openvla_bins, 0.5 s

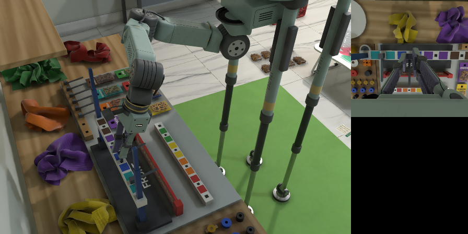R -148 91 1024, -31 79 53, -45 -61 65, 13. Base. Camera 1742, 0 -73 -68

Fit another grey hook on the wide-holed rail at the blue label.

128 132 132 129 128 129 0 128 128 128
